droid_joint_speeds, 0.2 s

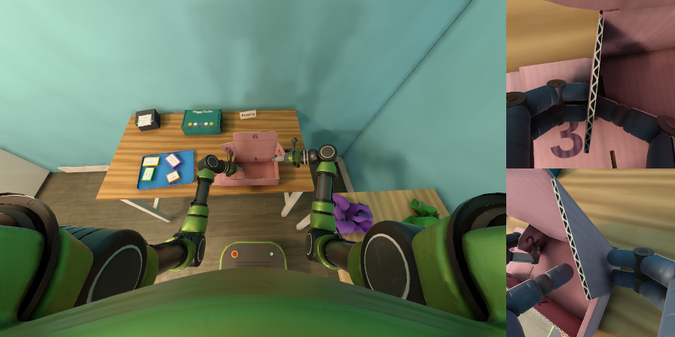R joints 11 4 100 72 -98 53, 566 -126 147, 55 51 -66, 47 -84 -26, 32, tips 0 -25 130, 12 24 130, -12 25 131. L joints -3 3 89 46 -76 63, 571 106 7, 49 -11 -87, -23 -97 -1, 0, tips 0 7 125, 12 -8 128, -12 -8 127. Torso joints 640. Base. Head 0 61. Camera 96 0 848, 49 0 -87, 0 -100 0

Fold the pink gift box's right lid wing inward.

[-0.18, -0.26, -0.01, 0.45, 0.62, -0.20, 0.76, 0.000, 0.000, 0.000, 0.000, 0.000, 0.000, 0.000, 0.000, 0.000, 0.00, 0.00, 0.00, 0.00, 0.00, 0.00, 1.00, 0.000, 0.000, 0.000, 0.000, 0.000, 0.000, 0.000, 0.000, 0.000, 0.000, 0.000, 0.000, 0.00, 0.00, 0.00]
